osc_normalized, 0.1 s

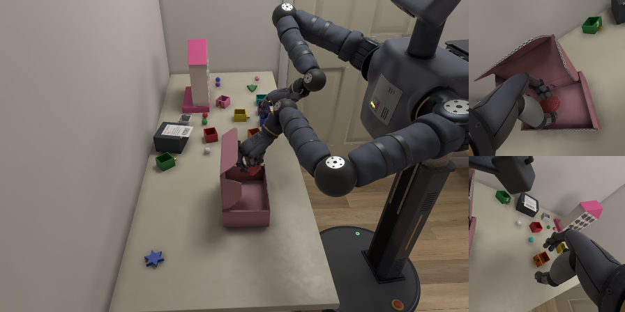R 404 -217 184, 13 -11 -99, 74 -65 17, 55, tips 15 12 124, 24 81 125, 6 82 125, -10 40 66, -21 39 60. L 523 -16 131, 0 0 -100, -98 -18 0, 31, tips 15 -20 124, 23 -65 125, 6 -68 125, -10 -43 56, -22 -42 51. Base. Camera 699 831 849, -11 -78 -62, -99 16 -2

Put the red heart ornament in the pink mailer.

[0.000, 0.000, 0.000, 0.000, 0.000, 0.000, -0.15, 0.000, 0.000, 0.000, 0.000, 0.000, 0.000, 0.000, 0.000, 0.000, 0.000, 0.000, 0.000, 0.000, 0.000, 0.000, 0.025, -0.070, -0.061, 0.007, 0.009, 0.013, 0.67, 0.000, 0.000, 0.000, 0.000, 0.000, 0.000, 0.000, 0.000, 0.000, 0.000, 0.000, 0.000, 0.000, 0.000, 0.000, 0.000, 0.000, 0.000]
